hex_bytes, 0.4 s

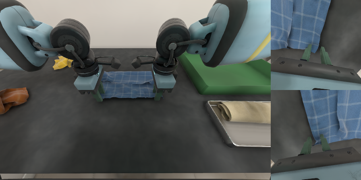R 86 288 232, 0 100 0, -3 0 100, 30. L -141 288 227, 1 100 1, 0 1 -100, 30. Base. Head 0 49. Camera 312, 0 75 66, 100 0 0

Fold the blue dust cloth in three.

7FC80189D7FE7E4801BB280080C895800800800BA3800800800800800
